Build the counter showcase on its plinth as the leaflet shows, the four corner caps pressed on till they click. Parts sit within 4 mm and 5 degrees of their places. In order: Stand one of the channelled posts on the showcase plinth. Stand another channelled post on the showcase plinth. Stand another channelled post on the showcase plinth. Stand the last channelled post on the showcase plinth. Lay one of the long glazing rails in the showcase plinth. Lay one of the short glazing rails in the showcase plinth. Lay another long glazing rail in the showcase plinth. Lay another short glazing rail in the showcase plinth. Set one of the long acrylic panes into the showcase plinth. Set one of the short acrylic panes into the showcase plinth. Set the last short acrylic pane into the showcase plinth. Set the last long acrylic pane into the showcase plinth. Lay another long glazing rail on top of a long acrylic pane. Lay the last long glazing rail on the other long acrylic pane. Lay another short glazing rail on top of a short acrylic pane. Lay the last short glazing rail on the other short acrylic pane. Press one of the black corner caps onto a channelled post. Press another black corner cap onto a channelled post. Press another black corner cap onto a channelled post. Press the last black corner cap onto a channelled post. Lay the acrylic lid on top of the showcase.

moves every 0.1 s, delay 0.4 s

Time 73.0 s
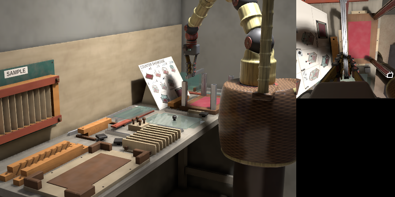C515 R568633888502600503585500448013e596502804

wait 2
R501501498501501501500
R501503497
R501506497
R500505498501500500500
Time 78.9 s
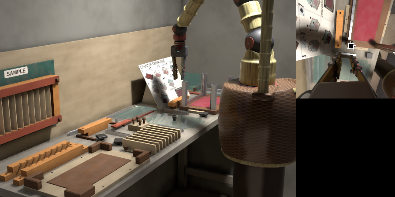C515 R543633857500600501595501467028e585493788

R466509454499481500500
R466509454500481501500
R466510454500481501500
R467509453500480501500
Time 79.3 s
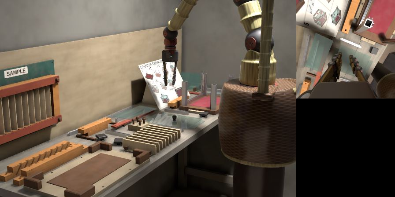C515 R529637838500600501600500493028e577493780

R466509453499480500500
R467510454499480500500
R466510454499481500500
R467510454500481501500
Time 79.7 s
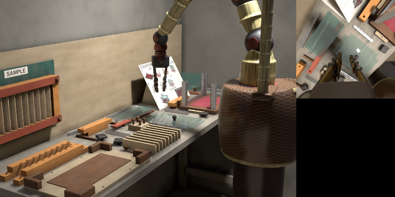C515 R514642820500600501598500520028e569494772

R467509454500481501500
R468510454499481501500
R467511455499482501500
R467511455499483501500
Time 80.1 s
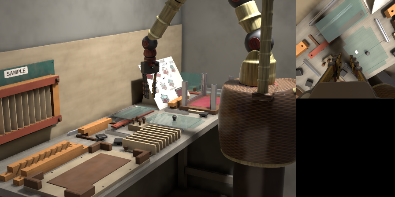C515 R498647798500600501587499550028e559497764

R467512455499483501500
R468513455499484501500
R469515456500485501500
R470518458500488501500
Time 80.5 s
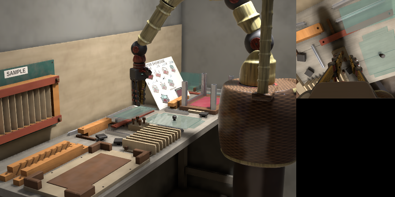C515 R484652779500600500571500570028e550502755

R472522461499492501500
R478525469499496500500
R484526477
R491521487
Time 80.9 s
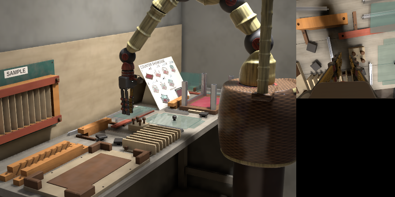C515 R471660761500600501556499583028e540509745

R496514494
R500505499
hold
R502498501500500501500
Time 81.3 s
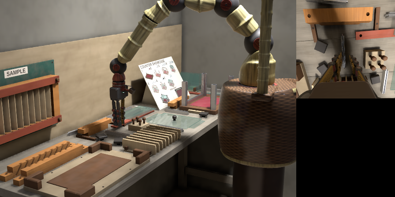C515 R464669753501600500554499584028e533520740

hold
hold
hold
hold
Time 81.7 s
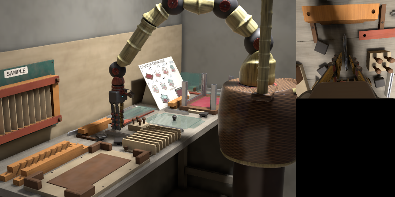C515 R464671752500600500554500584028e532521740

hold
R502497502
hold
hold
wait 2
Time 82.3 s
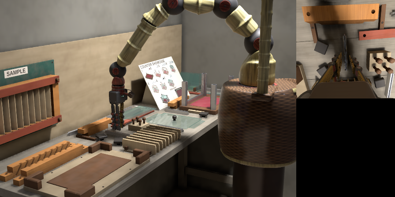C515 R464671753500600500554500584028e532521740

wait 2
R502508499
R502517498500499500500
R502523498
R501520500
R501512501
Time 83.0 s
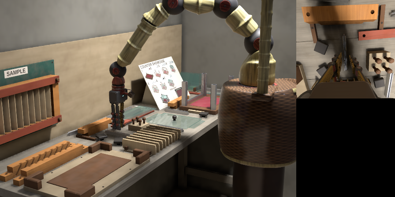C515 R464672753500600500554500584028e532522740

hold
hold
R502498500500500501472
hold
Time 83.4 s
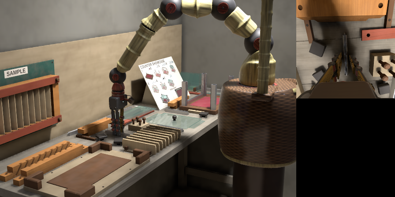C515 R464680752501600500554500584028e530528740

R502498500
hold
hold
hold
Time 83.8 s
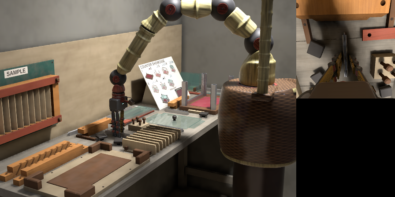C515 R464681752499600500554500584028e530528740

hold
hold
hold
hold
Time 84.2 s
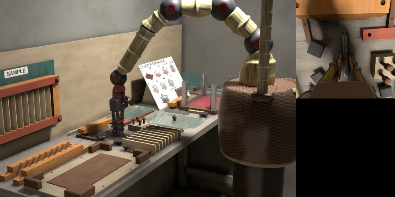C515 R464681752499600500554500584014e530528740

hold
hold
R501492500
R501485500
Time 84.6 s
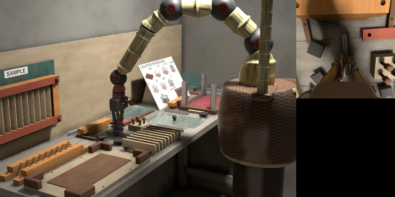C515 R464681752499600500554500584013e530528740

R502475501
R504468503
R508463507
R513462513
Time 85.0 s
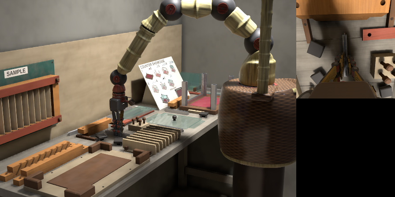C515 R464678752499600500554500584013e531526740

R522463522
R528465529
R534468534
R536471536500500499500
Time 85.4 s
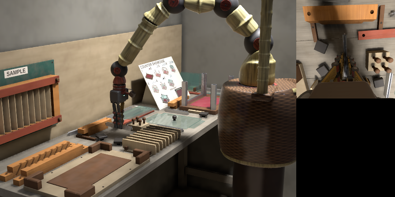C515 R467665755499600500554500584013e536515741

R538475538
R539479539
R540481540
R540482541
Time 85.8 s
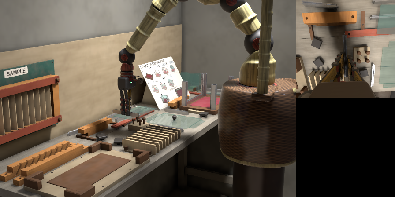C515 R477653766499600500554501584013e547502747

R540483541
R540485541
R541487542
R541488542
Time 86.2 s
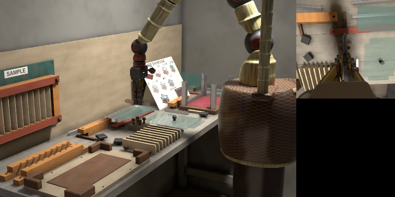C515 R493645781499600499554501584013e558494755

R540488542
R541489542
R540490542
R540491542
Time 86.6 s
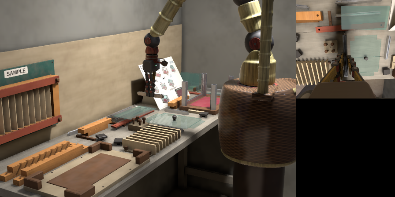C515 R511639800499600499554501584013e569489762

R540492542
R540492543
R540493543
R540493542
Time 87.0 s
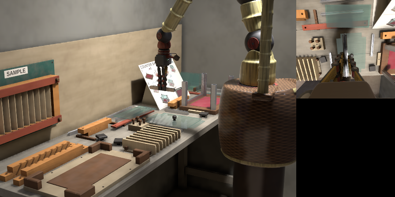C515 R526636815499600499554501584013e578486769

R540494542
R540494543
R540495542
R539495542
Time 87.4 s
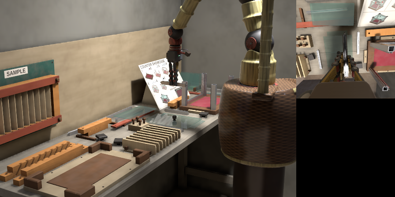C515 R544633835499600499554502584013e587486777

R539495542502500500500
R538495543
R538496542
R539497542501499500500
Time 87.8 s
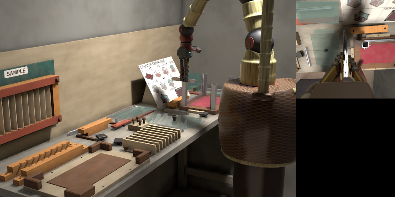C515 R558631850499600499554502584013e595488785

R539497543502499501500
R538497543
R538497542502500501500
R538498542
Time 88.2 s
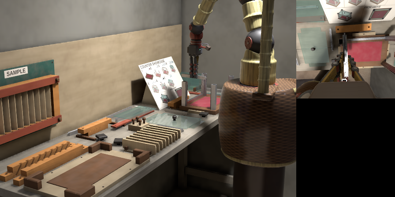C515 R574630868498600500553501585013e603491794

R538499542
R537499543501500500500
R536500543502500501500
R535501542
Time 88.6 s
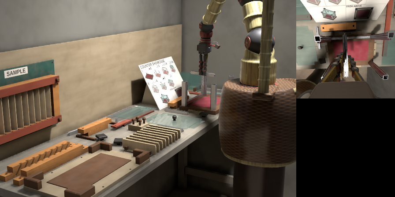C515 R590630886496600501553501585013e611498804

R531502537
R526503531
R517504522501500500500
R510502513
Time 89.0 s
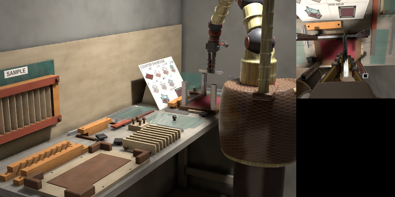C515 R605631905495600502552501585013e618508814

R504500504
R502498500
R501497498501500500500
hold
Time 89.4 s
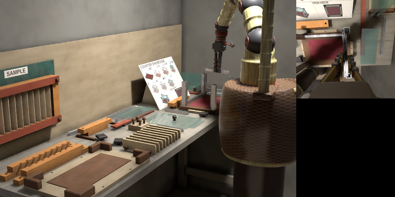C515 R615633917495600502552501585013e622517820

hold
hold
hold
R499497498
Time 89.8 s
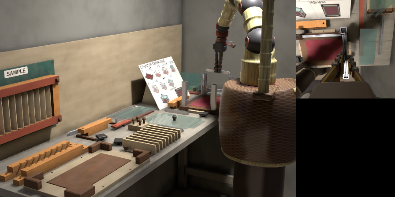C515 R616633917495600503552500585013e622517820

R499497497
hold
hold
hold
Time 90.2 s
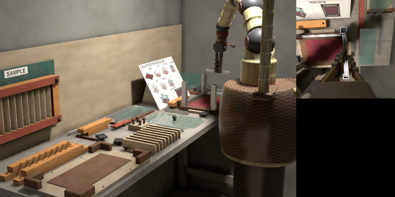C515 R616634918495600503552500585013e622517820

hold
hold
hold
R500500497501500501500
R500503496
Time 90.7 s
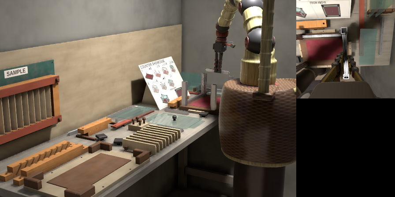C515 R615633917495600503552500585013e622516820

hold
hold
R501501498
R501504498
R502504497
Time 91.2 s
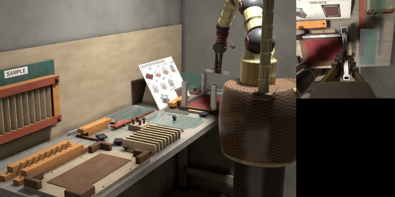C515 R615635917494600504552500585013e622516820

R503501497
R502501497500500499500
R501503498499500498500
R499505499498500497500
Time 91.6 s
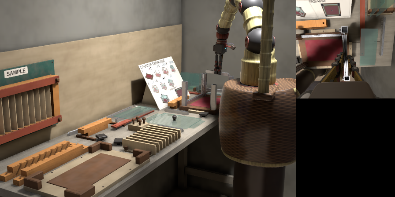C515 R615636917494600503552500585013e622517820

R499507500498500496500
R499512499
R500519498
R500528498500500500500
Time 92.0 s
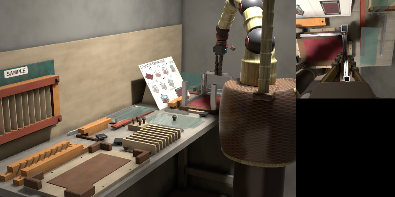C515 R616638916497600502552500585013e622519821

R501535498
R500539499
R500539499
R500537498
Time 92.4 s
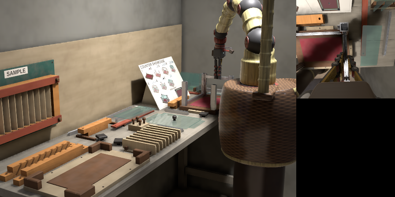C515 R615649917499600500552500585013e621525824

R500532498
R501524498
R501517499
R501511499
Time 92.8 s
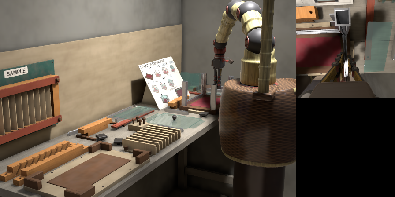C515 R615665917499600500552501585013e620536827

R500509498
R500505498
hold
hold
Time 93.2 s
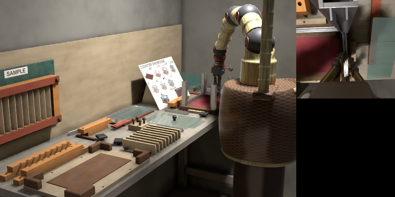C515 R615673917499600500552500585013e620543829

R501499499500500500515
hold
hold
R500499498
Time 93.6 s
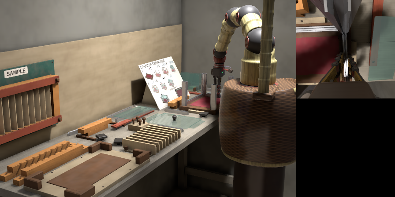C515 R615674917499600500552500585013e620544829

hold
R500498498
hold
hold
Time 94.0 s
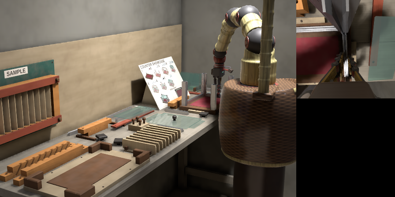C515 R615674917499600500552500585020e620544829

R500492498
R500484498
R500470498
R501460497
R501451498
